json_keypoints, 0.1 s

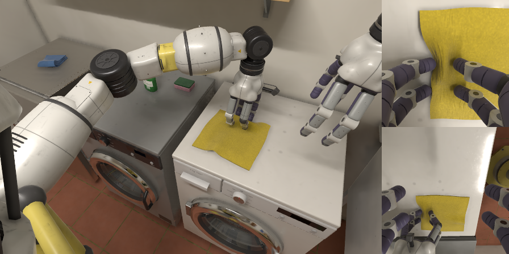R 823 -83 250, -4 17 -98, -97 -25 0, 149, tips 29 -87 234, 29 87 235, -29 88 235, -29 -88 234. L 862 187 26, -5 -1 -100, -98 -18 5, 31, tips 30 26 235, 29 -30 235, -29 -41 234, -29 30 235. Camera 230 -129 704, 49 48 -73, 67 -74 -4
{"right": {"points": [827.9, -103.9, 368.3, 904.7, -62.3, 250.4, 741.0, -104.1, 250.1], "thumb": [29.5, -87.3, 234.4], "index": [29.5, 87.3, 235.1], "middle": [-29.5, 87.5, 235.0], "ring": [-29.5, -87.8, 234.4]}, "left": {"points": [868.1, 188.2, 145.6, 837.1, 182.3, 27.0, 887.0, 191.7, 24.4], "thumb": [29.7, 26.2, 234.6], "index": [29.5, -30.2, 234.7], "middle": [-29.5, -40.8, 234.2], "ring": [-29.5, 29.9, 234.7]}}

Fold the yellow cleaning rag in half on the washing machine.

{"right": {"points": [828.5, -103.7, 368.1, 905.5, -62.0, 250.1, 741.2, -104.0, 249.8], "thumb": [29.5, -87.8, 234.8], "index": [29.5, 87.7, 235.0], "middle": [-29.5, 87.9, 234.9], "ring": [-29.5, -87.5, 234.9]}, "left": {"points": [868.4, 188.3, 141.6, 841.2, 183.1, 22.9, 882.8, 190.8, 20.6], "thumb": [29.7, 21.2, 234.6], "index": [29.5, -26.0, 234.8], "middle": [-29.5, -41.9, 235.1], "ring": [-29.5, 25.0, 235.0]}}
